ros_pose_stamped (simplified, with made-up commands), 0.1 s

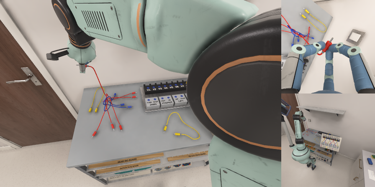R 503 392 1238, 46 33 -83, 87 0 49, 6, tips 0 -15 146, 6 7 143, -6 7 143. Base. Camera 52 202 1523, 67 -7 -74, -10 -99 0
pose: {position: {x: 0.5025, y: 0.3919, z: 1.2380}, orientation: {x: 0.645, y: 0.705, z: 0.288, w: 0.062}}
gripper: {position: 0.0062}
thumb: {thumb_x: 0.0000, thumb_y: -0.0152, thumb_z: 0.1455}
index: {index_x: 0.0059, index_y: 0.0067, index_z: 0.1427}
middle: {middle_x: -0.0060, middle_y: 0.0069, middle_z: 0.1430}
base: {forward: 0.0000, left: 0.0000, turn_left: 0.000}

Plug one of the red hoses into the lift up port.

pose: {position: {x: 0.5016, y: 0.3728, z: 1.2810}, orientation: {x: 0.662, y: 0.690, z: 0.287, w: 0.062}}
gripper: {position: 0.0000}
thumb: {thumb_x: 0.0000, thumb_y: -0.0002, thumb_z: 0.1379}
index: {index_x: -0.0051, index_y: -0.0028, index_z: 0.1345}
middle: {middle_x: 0.0051, middle_y: -0.0030, middle_z: 0.1339}
base: {forward: 0.0000, left: 0.0001, turn_left: 0.000}
